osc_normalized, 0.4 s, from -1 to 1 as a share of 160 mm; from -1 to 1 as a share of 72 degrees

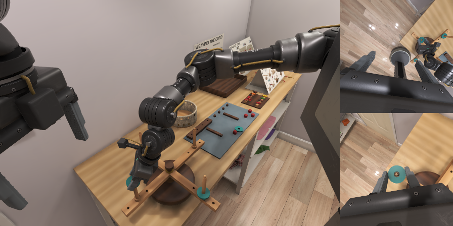R 622 34 1011, 47 16 -87, 32 -95 0, 45. L 587 236 1352, 0 0 -100, 0 -100 0, 110. Camera 367 357 1552, 25 -78 -58, -96 -28 -5

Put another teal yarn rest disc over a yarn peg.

[0.000, 0.003, -0.049, 0.000, 0.000, 0.000, 0.35, 0.000, 0.000, 0.000, 0.000, 0.000, 0.000, -1.00]
